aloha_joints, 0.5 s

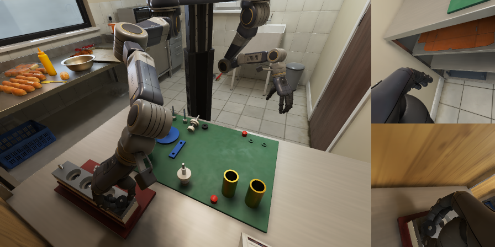R joints 27 88 -114 28 72 -77 95, 652 -464 923, 0 0 -100, 5 -100 0, 26, tips 14 26 124, 24 67 125, 6 67 125, -10 41 57, -22 41 52. L joints 18 -23 10 130 18 -78 -25, 302 269 833, -9 0 -100, -100 0 9, 96, tips 15 12 123, 21 -106 124, 4 -106 125, -13 -107 122, -28 -104 102. Torso joints 590. Base. Camera 898 -341 1321, -76 17 -63, 26 96 -6
[0.310, -0.406, 0.171, 2.269, 0.308, -1.360, -0.439, 1.00, 0.015, 0.012, 0.123, 0.021, -0.106, 0.124, 0.004, -0.106, 0.125, -0.013, -0.107, 0.122, -0.028, -0.104, 0.102, 0.477, 1.529, -1.983, 0.493, 1.253, -1.349, 1.665, 0.27, 0.014, 0.026, 0.124, 0.024, 0.067, 0.125, 0.006, 0.067, 0.125, -0.010, 0.041, 0.057, -0.022, 0.041, 0.052, 0.590, 0.000, 0.000, 0.000]

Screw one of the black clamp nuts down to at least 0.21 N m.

[0.309, -0.407, 0.170, 2.269, 0.307, -1.360, -0.438, 1.00, 0.015, 0.012, 0.123, 0.021, -0.106, 0.124, 0.004, -0.106, 0.125, -0.013, -0.107, 0.122, -0.028, -0.104, 0.102, 0.539, 1.548, -1.982, 0.602, 1.232, -1.290, 1.619, 0.33, 0.015, 0.024, 0.124, 0.024, 0.071, 0.125, 0.006, 0.070, 0.125, -0.010, 0.040, 0.063, -0.021, 0.038, 0.055, 0.590, 0.000, 0.000, 0.000]
